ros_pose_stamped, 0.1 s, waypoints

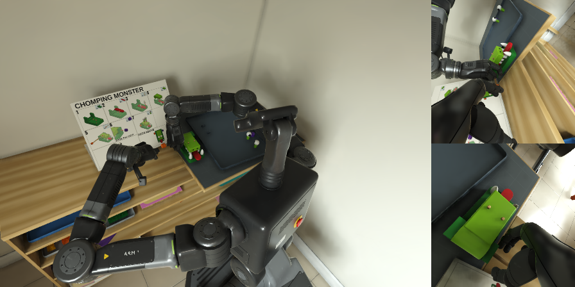R 585 -46 849, 49 -7 -87, -85 16 -50, 34, tips 15 22 125, 23 72 125, 7 72 125, -10 40 66, -21 39 59. L 517 160 903, 47 0 -88, 0 100 0, 96, tips 15 12 123, 24 -106 124, 6 -106 125, -10 -40 66, -21 -39 60. Base. Camera -86 457 1663, 46 -56 -69, -69 -71 12
right_pose: {position: {x: 0.5852, y: -0.0461, z: 0.8490}, orientation: {x: -0.620, y: 0.740, z: -0.191, w: 0.174}}
right_gripper: {position: 0.0344}
right_thumb: {thumb_x: 0.0153, thumb_y: 0.0223, thumb_z: 0.1247}
right_index: {index_x: 0.0232, index_y: 0.0718, index_z: 0.1254}
right_middle: {middle_x: 0.0067, middle_y: 0.0716, middle_z: 0.1252}
right_ring: {ring_x: -0.0098, ring_y: 0.0402, ring_z: 0.0658}
right_little: {little_x: -0.0214, little_y: 0.0393, little_z: 0.0594}
left_pose: {position: {x: 0.5169, y: 0.1603, z: 0.9030}, orientation: {x: -0.002, y: 0.971, z: -0.001, w: 0.241}}
left_gripper: {position: 0.0960}
left_thumb: {thumb_x: 0.0151, thumb_y: 0.0122, thumb_z: 0.1230}
left_index: {index_x: 0.0236, index_y: -0.1059, index_z: 0.1243}
left_middle: {middle_x: 0.0064, middle_y: -0.1062, middle_z: 0.1251}
left_ring: {ring_x: -0.0096, ring_y: -0.0399, ring_z: 0.0658}
left_little: {little_x: -0.0213, little_y: -0.0387, little_z: 0.0600}
base: {forward: 0.0000, left: 0.0000, turn_left: 0.000}

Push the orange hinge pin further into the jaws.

right_pose: {position: {x: 0.5813, y: -0.0479, z: 0.8737}, orientation: {x: -0.620, y: 0.740, z: -0.191, w: 0.174}}
right_gripper: {position: 0.0343}
right_thumb: {thumb_x: 0.0154, thumb_y: 0.0223, thumb_z: 0.1239}
right_index: {index_x: 0.0232, index_y: 0.0719, index_z: 0.1254}
right_middle: {middle_x: 0.0066, middle_y: 0.0717, middle_z: 0.1251}
right_little: {little_x: -0.0208, little_y: 0.0394, little_z: 0.0589}
left_pose: {position: {x: 0.5173, y: 0.1598, z: 0.9030}, orientation: {x: 0.006, y: 0.971, z: -0.001, w: 0.240}}
left_thumb: {thumb_x: 0.0151, thumb_y: 0.0123, thumb_z: 0.1227}
left_index: {index_x: 0.0237, index_y: -0.1054, index_z: 0.1248}
left_middle: {middle_x: 0.0063, middle_y: -0.1054, middle_z: 0.1259}
left_ring: {ring_x: -0.0096, ring_y: -0.0403, ring_z: 0.0655}
left_little: {little_x: -0.0211, little_y: -0.0386, little_z: 0.0600}
base: {forward: 0.0004, left: -0.0007, turn_left: 0.000}
